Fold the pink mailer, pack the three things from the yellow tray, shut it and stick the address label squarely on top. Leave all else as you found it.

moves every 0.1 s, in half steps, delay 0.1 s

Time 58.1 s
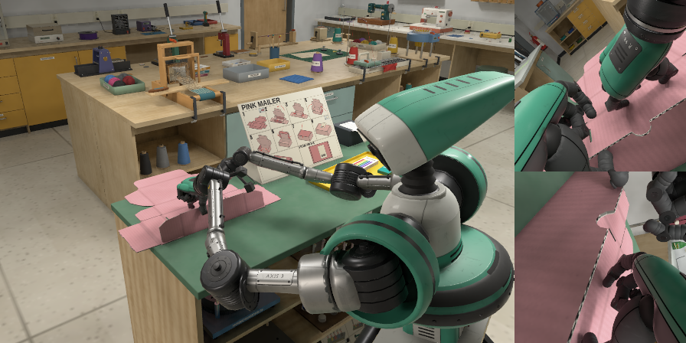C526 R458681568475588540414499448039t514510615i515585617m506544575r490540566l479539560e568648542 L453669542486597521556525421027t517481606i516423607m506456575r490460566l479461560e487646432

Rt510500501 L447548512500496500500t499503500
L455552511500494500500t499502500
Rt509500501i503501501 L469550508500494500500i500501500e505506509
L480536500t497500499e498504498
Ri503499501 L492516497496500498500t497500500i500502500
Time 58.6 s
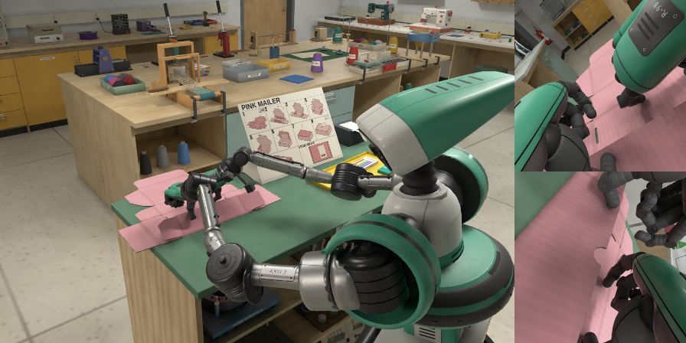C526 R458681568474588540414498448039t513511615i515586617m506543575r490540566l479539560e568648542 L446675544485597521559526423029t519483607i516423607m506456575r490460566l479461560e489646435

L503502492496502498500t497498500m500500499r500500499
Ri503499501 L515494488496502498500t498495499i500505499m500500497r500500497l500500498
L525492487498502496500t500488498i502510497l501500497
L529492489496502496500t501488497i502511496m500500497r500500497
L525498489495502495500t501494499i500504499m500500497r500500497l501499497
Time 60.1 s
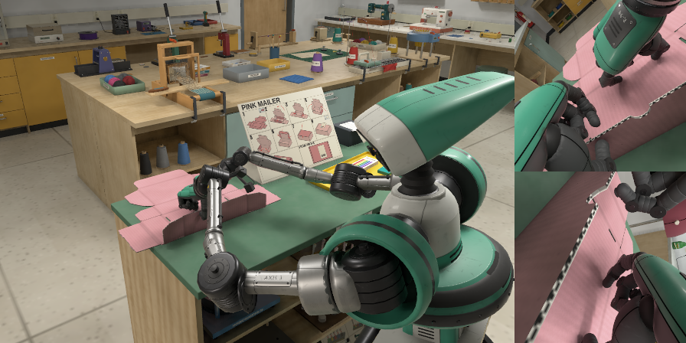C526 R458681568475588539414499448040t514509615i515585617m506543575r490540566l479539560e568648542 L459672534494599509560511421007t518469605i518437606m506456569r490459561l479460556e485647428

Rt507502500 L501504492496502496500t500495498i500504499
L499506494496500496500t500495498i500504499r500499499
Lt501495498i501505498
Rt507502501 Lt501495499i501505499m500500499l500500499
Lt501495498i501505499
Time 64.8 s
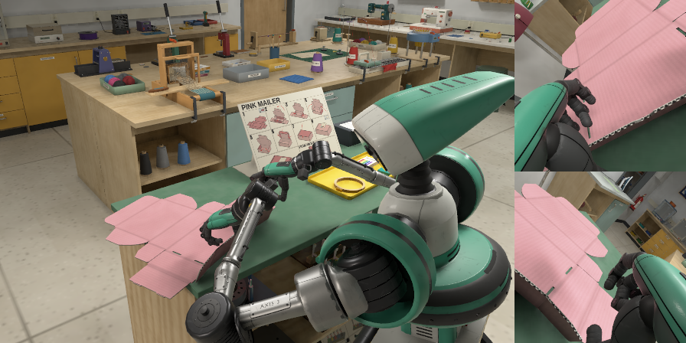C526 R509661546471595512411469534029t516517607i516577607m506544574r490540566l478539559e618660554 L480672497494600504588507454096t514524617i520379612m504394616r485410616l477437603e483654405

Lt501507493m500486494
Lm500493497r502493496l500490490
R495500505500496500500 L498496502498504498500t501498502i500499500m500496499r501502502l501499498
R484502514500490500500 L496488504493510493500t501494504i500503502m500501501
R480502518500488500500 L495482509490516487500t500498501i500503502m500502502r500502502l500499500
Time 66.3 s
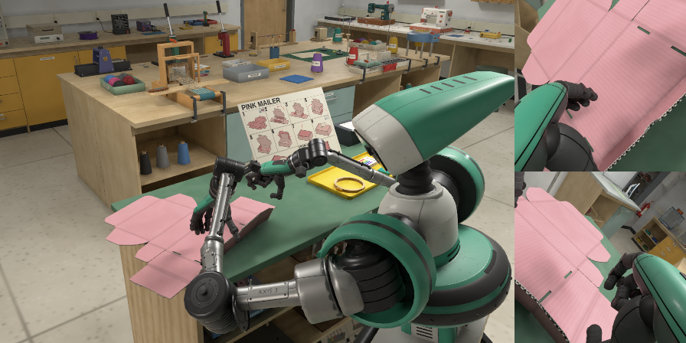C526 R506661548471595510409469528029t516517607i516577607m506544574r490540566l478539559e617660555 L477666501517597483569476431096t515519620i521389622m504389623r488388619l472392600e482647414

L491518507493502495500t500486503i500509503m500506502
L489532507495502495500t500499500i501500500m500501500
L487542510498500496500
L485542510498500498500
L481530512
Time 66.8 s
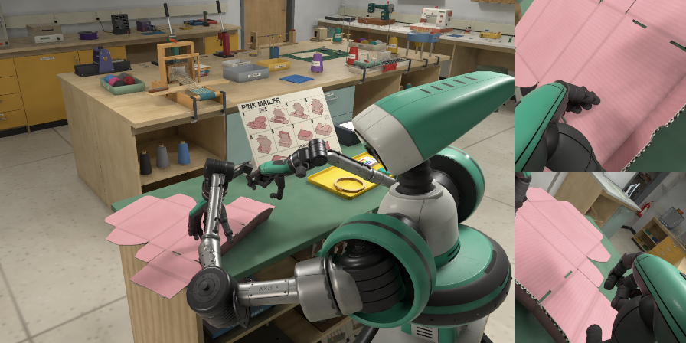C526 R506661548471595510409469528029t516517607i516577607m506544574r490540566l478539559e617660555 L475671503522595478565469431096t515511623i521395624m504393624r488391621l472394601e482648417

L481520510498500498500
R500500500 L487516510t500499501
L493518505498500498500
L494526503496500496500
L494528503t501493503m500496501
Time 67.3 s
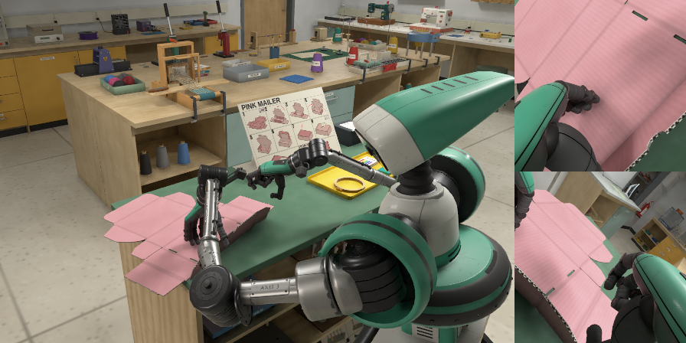C526 R506661548471595510409469528029t516517607i516577607m506544574r490540566l478539559e617659555 L471676505523594476565467431096t515520620i521393624m504396624r488391621l472394601e483648420

L496528500t501490504m499494501
Lt501488505m499492501
Lt501485506m499491501
L498528498495498495500t501484506m500490501
L498528498t501483506m500489500
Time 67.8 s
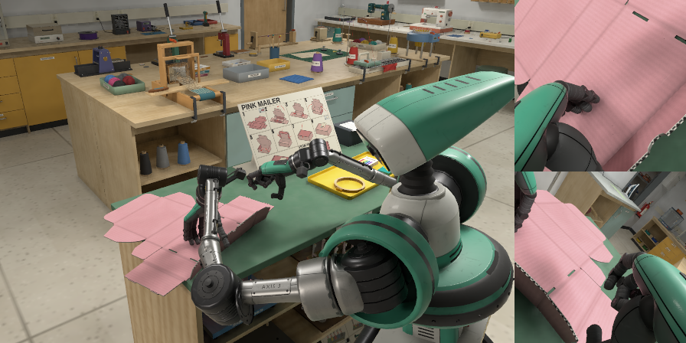C526 R506661547470595510409469528029t516517607i516577607m506544574r490540566l478539559e617660555 L471676506522594476564467431096t515522619i521393624m504397625r488391621l472394601e483648420

Lt501481506m499488500
Lt502481506m499487499
R493504505 Lt502481506m499487499
R491506507 Lt502482504m499486498
R489506507 Lm499485498
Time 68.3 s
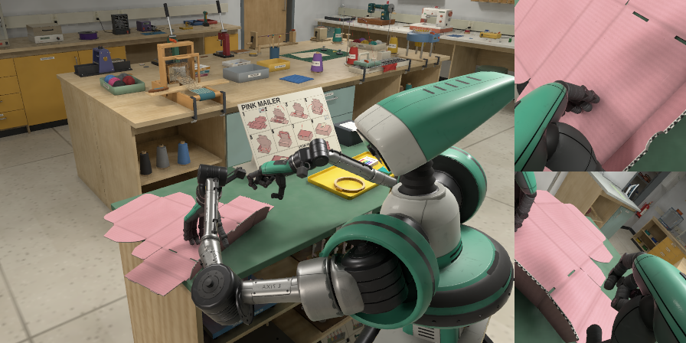C526 R506661547470595510409469528029t516517607i516577607m506544574r490540566l478539559e617660555 L471675506523594476565467431096t514516621i521393624m504396626r488391621l472394601e483648420

Lt502482504m499485497
Lm499484497
Lt501493502
Lt500499501m500480497
Lt500503500m500479496
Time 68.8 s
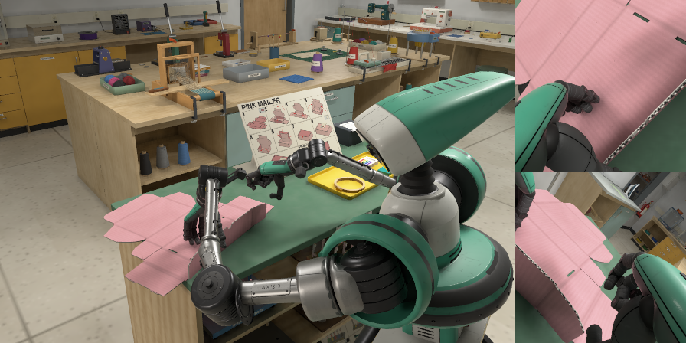C526 R506661548470595510409469528029t516517607i516577607m506544574r490540566l478539559e616660555 L471676506522595477565468431090t516501625i521393624m504398625r488391621l472394601e483649420

Lt500505499m500478496
Lt500506499m499477496
Lt499507498m499476495
Lt499506498m499475495
Lt499505498m500474494
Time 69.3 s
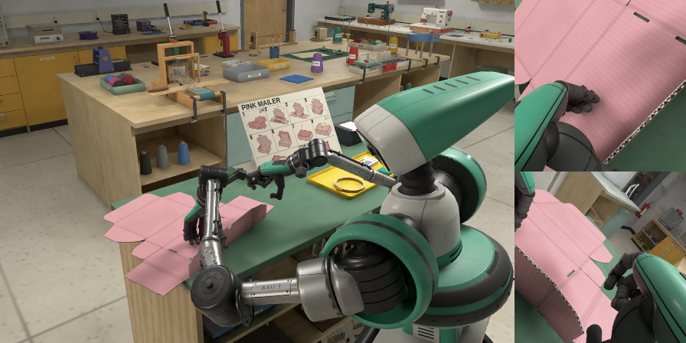C526 R506661548470595510409469528029t516517607i516577607m506544574r490540566l478539559e616660555 L471676506522595477565468431096t516508624i521393624m504397625r488391621l472394601e483649419

R494504503 Lt499504499
R490526499500502500500 Lm500473493
R485554496500504500500
R479560496 Lm499473493
R472544499500500502500 Lm499473493
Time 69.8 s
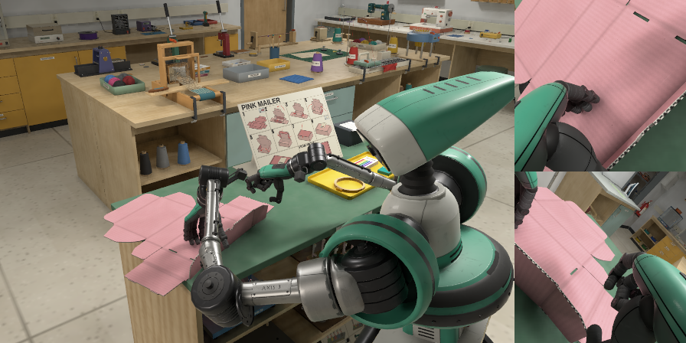C526 R504667547470595511410469530029t516517607i516577607m506544574r490540566l478539559e617663553 L471676506522595477565468431096t515515622i521393624m504396625r488391621l472394601e483649419

R464522516501490508500 Lm499472492
R455512531504480514500 Lt500498500
R453504532504472518500
R456504519504466518500 Lt500499500
R461504507502464514500 Lt500501500m499482495
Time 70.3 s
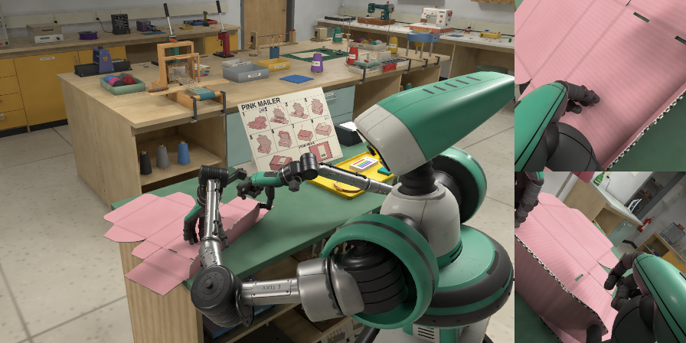C526 R496671550462592509410461519029t516516607i516577607m506544574r490540566l478539559e616664552 L471676506521595477565469431096t515513622i521393624m504387623r488392621l472394601e483649419

R460504503499462510500 Lm499483495
R462504501499462506500 Lm499484496
R462504499498462504500 Lm499485497
R463506492498462502500
R464506486498462500500 Lm500486498
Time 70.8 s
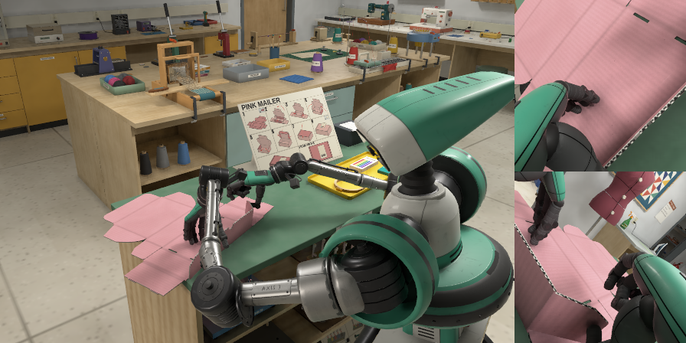C526 R488671550454589495412454489029t516516607i516577607m506544574r490540566l478539559e611660554 L471676506521595478566469431096t515514622i521393624m504388623r488392621l472394601e483649419

R467506480500460500500 Lm500487498
R469506477500460500500 Lm500487498
R471506473500460500500 Lm500488498
R472504471500462498500t500501500
R476504467500462498500 Lm500489498
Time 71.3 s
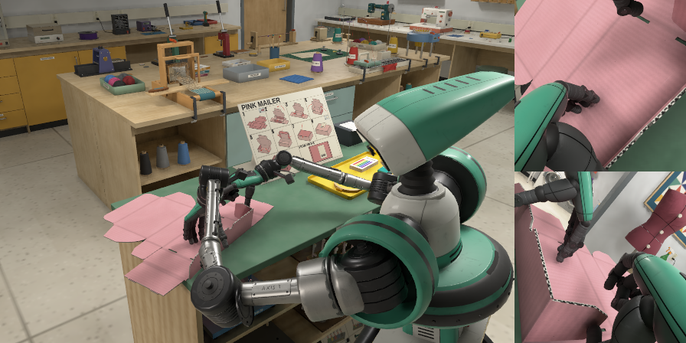C526 R480671542458588478422453458029t516516607i516577607m506544574r490540566l478539559e595660552 L471676506521595478566470431096t515514622i521393624m504389624r488392621l472394601e483649419

R482504464500462498500
R489506459498462500500 Lm500490499
R495504454498462500500
R500506450500464498500 Lm500491499
R504506445500470498500e477492493
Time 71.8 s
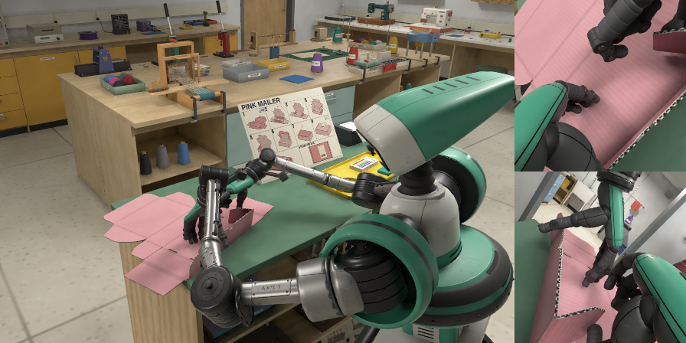C526 R479671531467588466440453435028t516517607i516577607m506544574r490540566l478539559e584659548 L471676506521595478566470431096t515514622i521393624m504389624r488392621l472394601e483649419

R508504453502480498500e494498497 Lm500492499
R510496467t500499500e506500501 Lt500499500
R498474496510506497500e503486510 Lm500493500
R477448529517518494500e494462519
R467450558521526493500 Lm500494500
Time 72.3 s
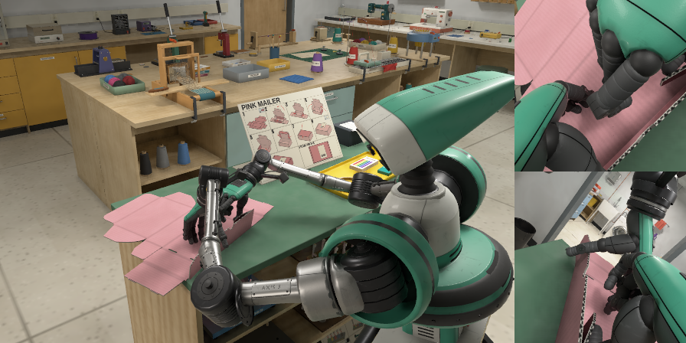C526 R480668523472590468446457428029t516516607i516577607m506544574r490540566l478539559e583655549 L471676506521595478566470431096t515514622i521393624m504390624r488392621l472394601e483648419

R467476576521530493500
R469500594521532493500 Lm500494501
R468506606519534494500 Lm499495501
R467510611519534494500
R467512611519532494500
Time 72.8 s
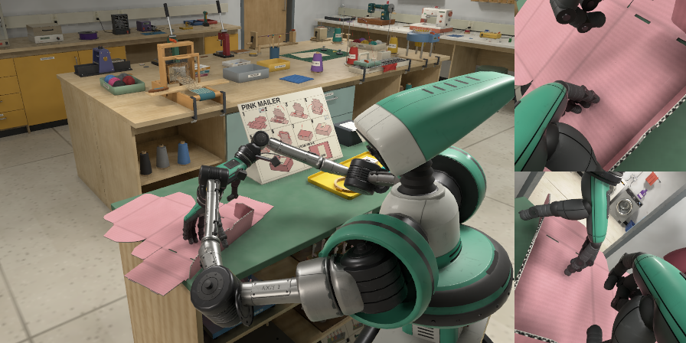C526 R473664545472596491426473439029t516516607i516577607m506544574r490540566l478539559e580646552 L471676506521595478566470431096t515514622i521393624m504390624r488392621l472394601e483649419

R464520605519530494500 Lm500496501
R464532601521530491500 Lt499499501
R463546595521530489500
R462556591521530489500 Lm500497501
R471546562515520494500
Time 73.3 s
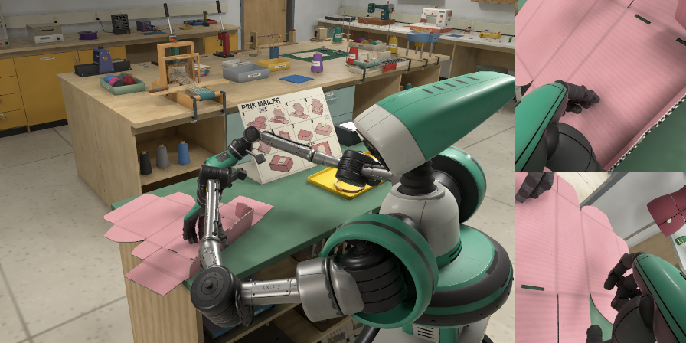C526 R465671571480597513411488457029t516516607i516577607m506544574r490540566l478539559e570639548 L471676506521595478566470431096t515514622i521393624m504390625r488392621l472394601e483649419

R483526530
Lm500497501
hold
Lt500498501m500498501
hold
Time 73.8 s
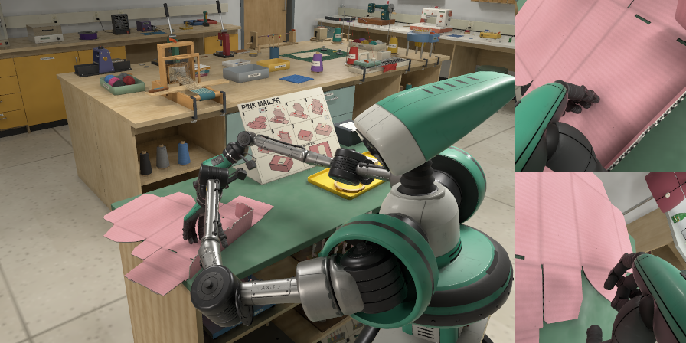C526 R463675577482596520408491462029t516516607i516577607m506544574r490540566l478539559e568638546 L471676506521595478566470431096t515514622i521393624m504390625r488392621l472394601e483649419

Lt500497501m500499501
R498504500
R498506498
Lm499500501
R496504502
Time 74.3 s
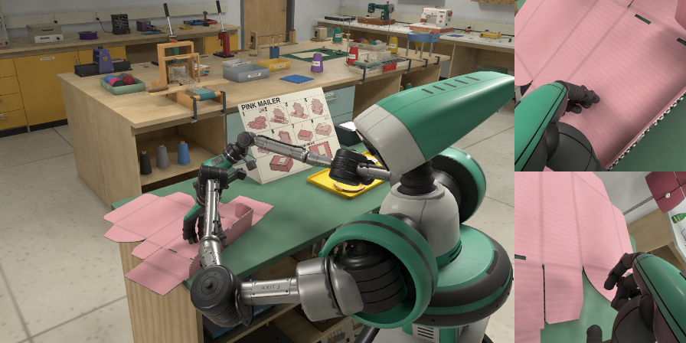C526 R463675576482596520408491462029t516516607i516577607m506544574r490540566l478539559e568639546 L471676506521595478566470431096t515514622i521393624m504391624r488392621l472394601e483649419

Lt501498501
hold
R496512500 Lm500501502
R496530500 L501530494
R496546500 L501532494t500497501
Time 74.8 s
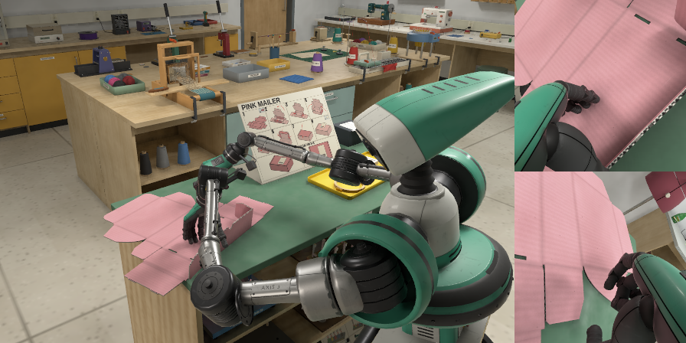C526 R463675576482596520408491462029t516516607i516577607m506544574r490540566l478539559e568639546 L471676506521595478565469431096t515514622i521393624m504391624r488392621l472394601e483649419

R496548502
R496540500 Lt500497500m500502502
R496530500
R494522499
R491516493 Lt500501499m500499501r500501500
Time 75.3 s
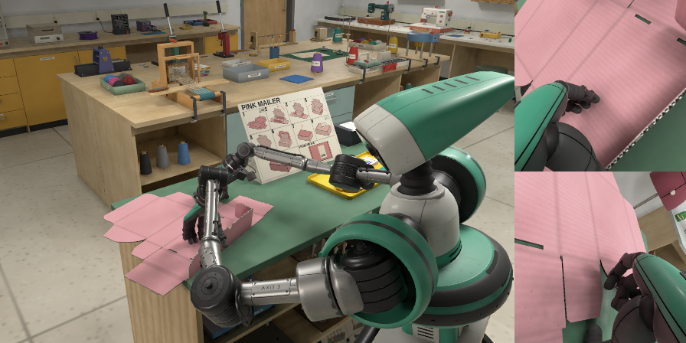C526 R463684576482596520408491462029t516516607i516577607m506544574r490540566l478539559e568642545 L470676506521595478566470431096t516511623i521393624m504391624r488392621l472394601e483649419

R489516489t501500500 Lt499498501i500502501m500501501
R484514486 Lt499494502i499504501m500502501
R486514486t503500500 Lt500489503i499506502m500504502r500504500l500504502
R489514489 Lt500489502
R489514489t504501500 Lt500492502i500507502m500508503r500505500l500504502
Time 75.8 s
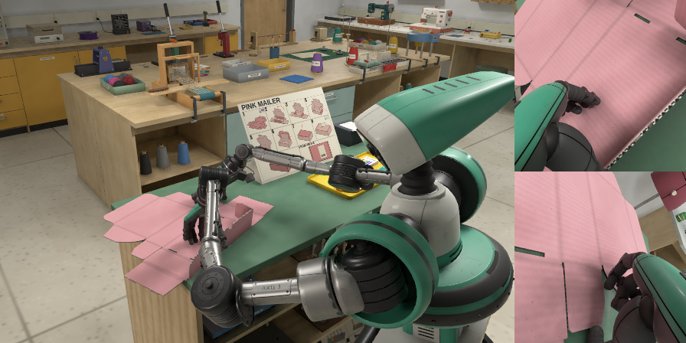C526 R461684574483596520408491462029t513516607i516577607m506544574r490540566l478539559e567642544 L471676506521595478566470431096t515506624i521398625m504391622r488395621l472397603e483649419

R489512489t505501500 Li500504501r500507500l500505503
R489508491t506501500 Lt500500501
R491500495t507501500e500494502 Lt500502501i500499500
R491492495e503492506 Lt500502500m501504503
R493484493e505492505 Lt500501500i500497500
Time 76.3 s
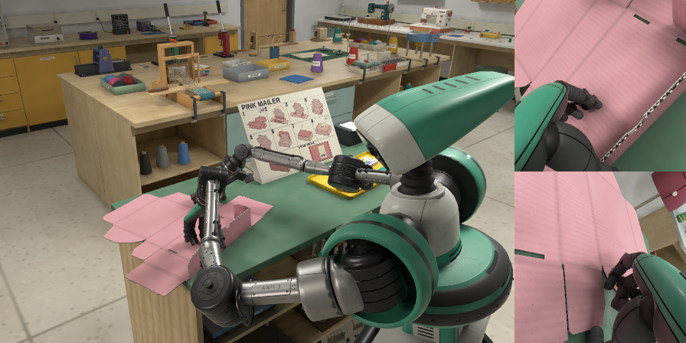C526 R461684574483596520408492462030t514516607i516577607m506544574r490540566l478539559e567641544 L471676507521595478565469431093t515507625i521403627m503394623r488402621l472402606e483649419

R493478491496502504500t506502499 Lt500498501m501503503
R493474491495502509500t506502498 Lt500499500
R493474489495500511500
R490470485495500511500t506502498 Li500498499
R488468481495500511500 Lt500498501
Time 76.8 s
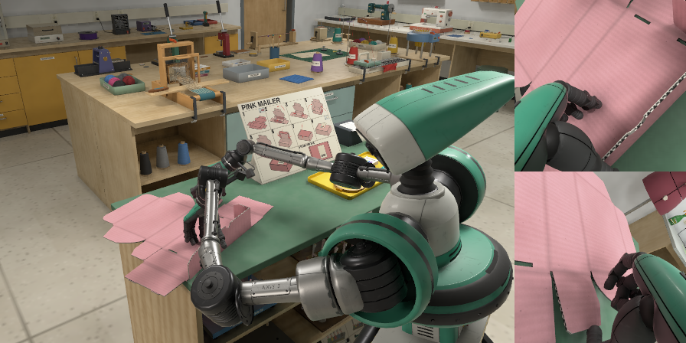C526 R460679573478596518408486462029t516516607i516577607m506544574r490540566l478539559e569641546 L470676507521595478566469431096t515509624i521401626m504395623r488403621l472403606e483649419

R485466476493500511500
R480466470493500511500
R476470465495500511500
R471476459 Lm500502502
R469488455498500504500t502499499
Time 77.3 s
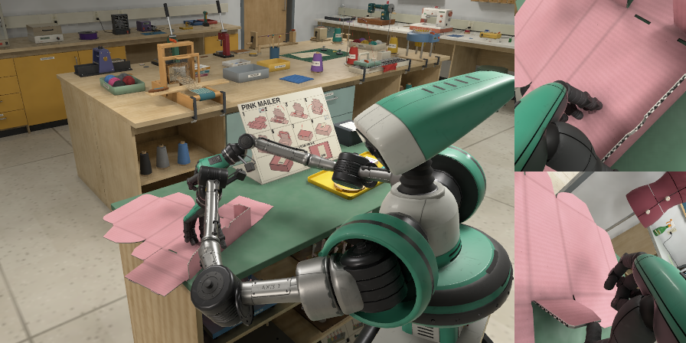C526 R457668567469594514410476463027t519518606i516577607m506544574r490540566l478539559e570641547 L470676506521595478566470431094t515508624i520404627m504395623r488403621l472403606e483649419

R466498454t500499500
R469510455t499498500
R469518457t499498500
R469526459t498498500
R471534463t497499500 L503528494
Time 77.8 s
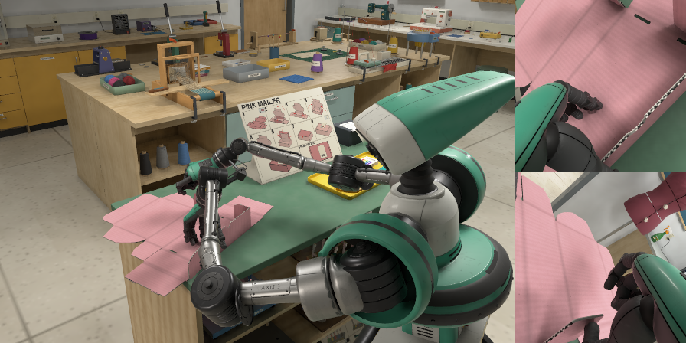C526 R450669557468594514411474463028t519517606i516577607m506544574r490540566l478539559e566642544 L470677506521595478566470431094t515508624i520404627m504395623r488403621l472403606e483649419

R476542469
R481544474t498499499
R486540484
R497516490498498498500
R514470500495494493500e504480514
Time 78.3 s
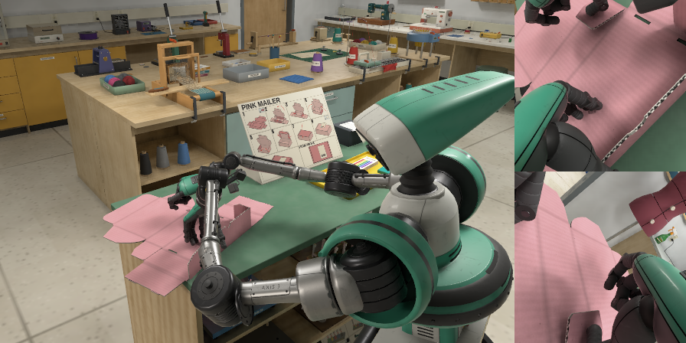C526 R445678549468594513411475463029t516517607i516577607m506544574r490540566l478539559e563645539 L470677507521595478566470431094t515508624i520404627m504395623r488403621l472403606e483649419

R533430508493490489500e511464529
R554420518492490487500t500499500
R574434526492490487500
R588450532492490487500t501500500
R597468537492490487500t500501500
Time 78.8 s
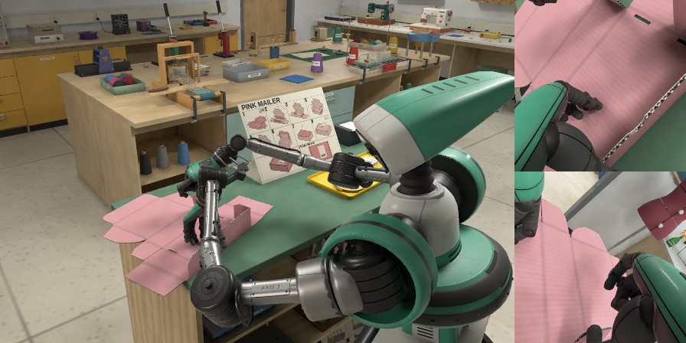C526 R458663552475597507412480457029t516516607i516577607m506544574r490540566l478539559e571640548 L470677507521595478566470431094t515508624i520404627m504395623r488403621l472403606e483649419

R602488542492490487500
R602500548492490487500
R601508552492492487500
R593514555495492489500t500499500
R581532555495492489500e553502520
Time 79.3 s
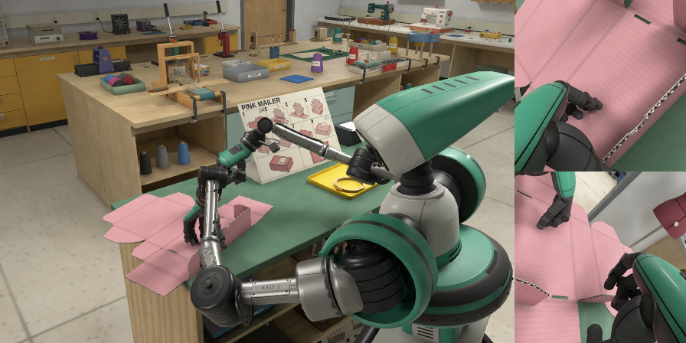C526 R484660562484599500414486452028t516517607i516577607m506544574r490540566l478539559e588642557 L470677507521595478566470431094t515508624i520404627m504395623r488403621l472403606e483649419

R567552556495492489500
R555574558495494489500
R540576550495496491500
R521550528
hold
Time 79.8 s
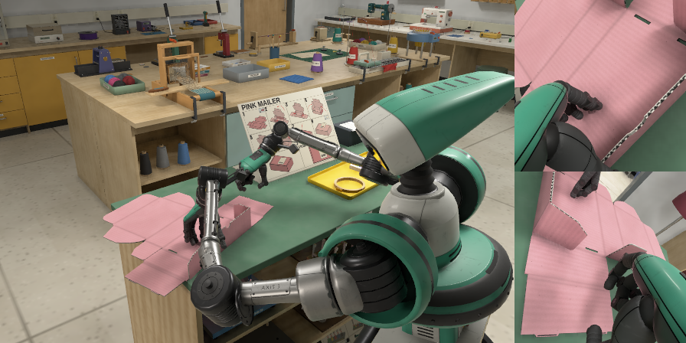C526 R499675575492600496415491447029t516516607i516577607m506544574r490540566l478539559e595645558 L470677507521595478566470431094t515508624i520404627m504395623r488403621l472403606e483649419

hold
hold
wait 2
R498500502
hold
R498500502
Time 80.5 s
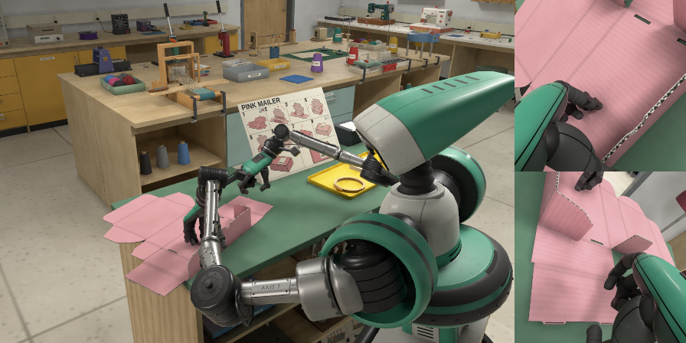C526 R499675575492600496415491447029t516516607i516577607m506544574r490540566l478539559e595645558 L470677507521595478566470431094t515508624i520404627m504395622r488403621l472403606e483649419

hold
hold
R498522496500488500500 L503530494
R497540492500480500500 L503532494
R495548493500484498500
R496540496 L503532492
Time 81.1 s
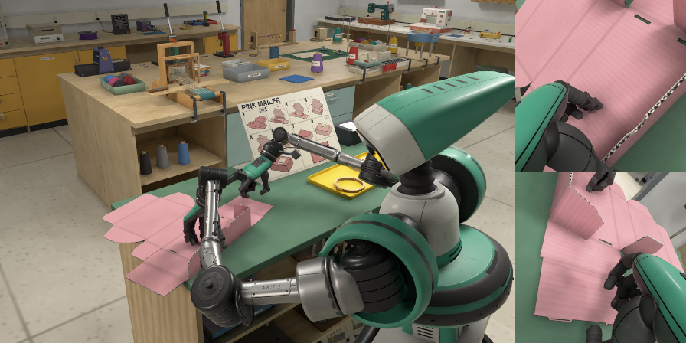C526 R499680574493600495421491440029t516516607i516577607m506544574r490540566l478539559e593646557 L470677507521595478566470431093t515508624i520404627m504396622r488403621l472403606e483649419

R496532500
R496524500
R491512495
R489510489
R486510484498498500500 L503532494
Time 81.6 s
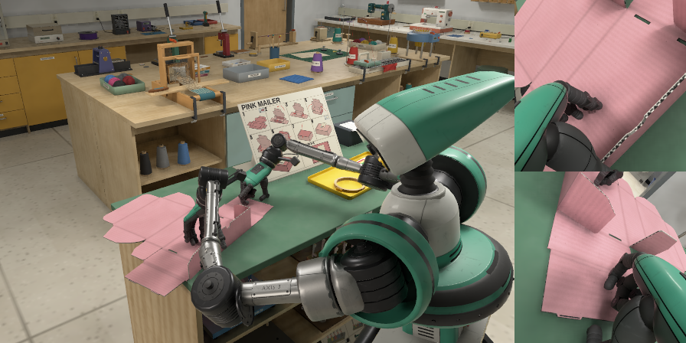C526 R499684573493600496421492440029t515516607i516577607m506544574r490540566l478539559e592648557 L470677507521595478566470431094t515508624i520403627m504395622r488403621l472403606e483649419

R486510482t501500500
R486510484
R486510486
R486512486
R486512486t503503499
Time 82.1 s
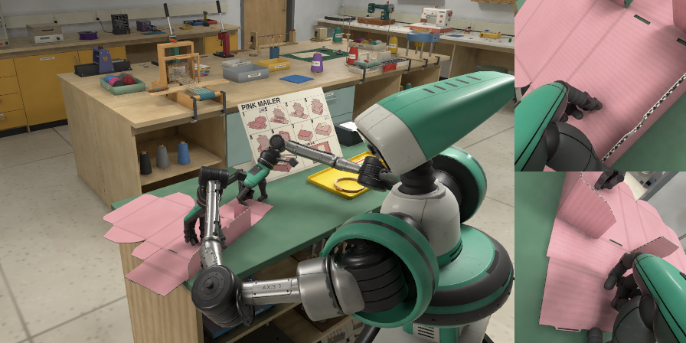C526 R497684571493600496421492439031t514514607i516577607m506544574r490540566l478539559e592648556 L471677507520595478566470431094t515508624i520404627m503395622r488403621l472403606e483649419

R486508486
R486504488t504505499
R486496488
R489486489t505506498
R489480489496500502500t505507497
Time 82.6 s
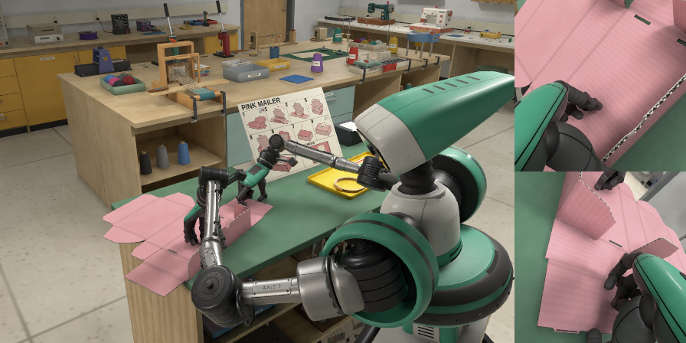C526 R497683571493600495421492439032t515513609i516577607m506544574r490540566l478539559e591648556 L470677507520595478566470431093t515508624i520404627m503397623r488403621l472403606e483649419

R491474491496500504500t504507496
R491474491495500507500t503507496
R491472491493500509500t502506496
R486472486491498509500
R483470478491496509500e502496502
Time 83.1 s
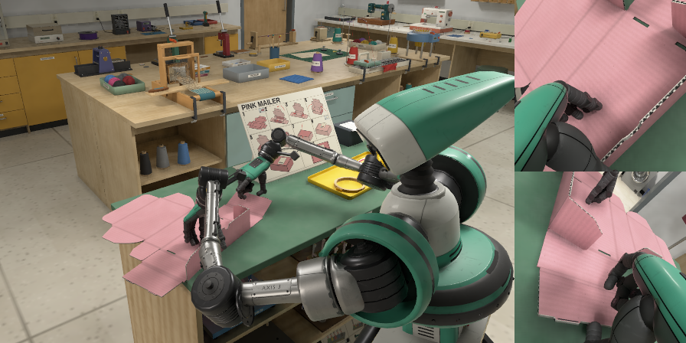C526 R497676570487599491422484439025t518520605i516577607m506544574r490540566l478539559e592647557 L470677506521595478566470431092t515508624i520404627m503399623r488403621l472403606e483649419

R478468470489492511500t500501499
R478472468489490511500t500500499
R481484476491492509500t500498500
R489496489t500497501
Rt499497501
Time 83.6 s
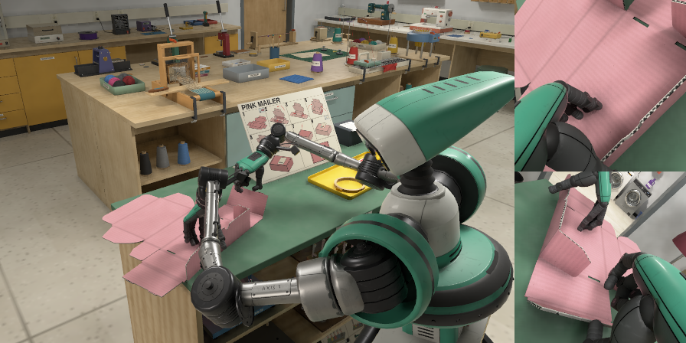C526 R494669564480597484428475436025t517520605i516577607m506544574r490540566l478539559e591647557 L470677506521595478566470431092t515508624i520404627m503398623r488403621l472403606e483649419

Rt499497500
Rt499498500
hold
R494506499t500501500i500499501
R493510493498494500500i500499500
